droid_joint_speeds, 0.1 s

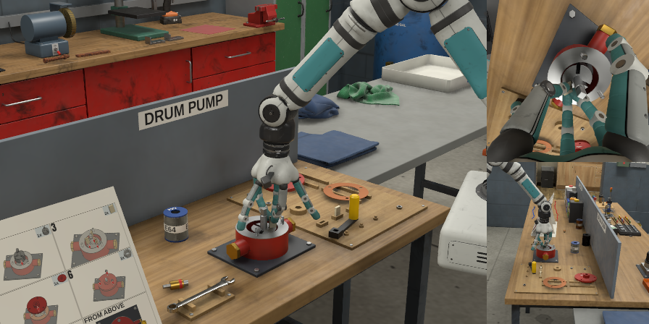R joints -1 28 111 3 39 42, 565 20 929, 3 3 -100, 73 -68 0, 3, tips 0 -9 146, 89 -29 145, 5 8 147, -6 7 148, -95 -31 143. Torso joints 701. Base. Camera -1 1384 1613, 40 -85 -35, -91 -42 -1

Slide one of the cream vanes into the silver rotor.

[0.06, -0.02, 0.14, 0.22, -0.27, -0.24, 1.00, 0.000, 0.000, 0.000, 0.000, 0.000, 0.000, 0.000, 0.000, 0.000, 0.000, 0.000, 0.000, 0.000, 0.000, 0.000, 0.000, 0.000, 0.000, 0.00]
